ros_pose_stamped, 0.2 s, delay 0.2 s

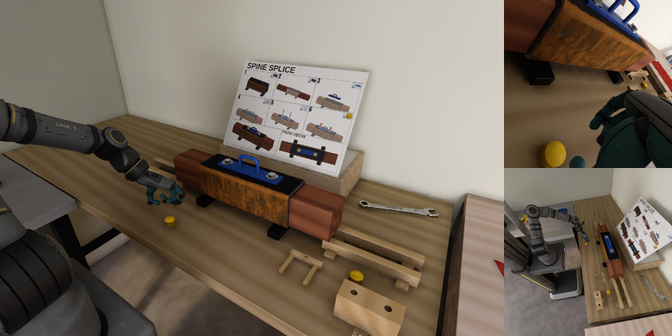R 409 139 881, 0 0 -100, 52 -85 0, 23, tips 14 15 90, 13 64 91, 5 36 62. Base. Camera 18 -418 1348, 72 50 -48, 57 -82 -2
pose: {position: {x: 0.4087, y: 0.1392, z: 0.8814}, orientation: {x: 0.963, y: 0.270, z: -0.001, w: 0.001}}
gripper: {position: 0.0227}
thumb: {thumb_x: 0.0135, thumb_y: 0.0148, thumb_z: 0.0903}
index: {index_x: 0.0134, index_y: 0.0638, index_z: 0.0915}
middle: {middle_x: 0.0053, middle_y: 0.0364, middle_z: 0.0622}
base: {forward: 0.0000, left: 0.0000, turn_left: 0.000}

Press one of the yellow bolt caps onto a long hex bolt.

pose: {position: {x: 0.4086, y: 0.1388, z: 0.8561}, orientation: {x: 0.966, y: 0.260, z: 0.001, w: 0.002}}
gripper: {position: 0.0228}
thumb: {thumb_x: 0.0134, thumb_y: 0.0146, thumb_z: 0.0903}
index: {index_x: 0.0133, index_y: 0.0639, index_z: 0.0914}
middle: {middle_x: 0.0054, middle_y: 0.0364, middle_z: 0.0623}
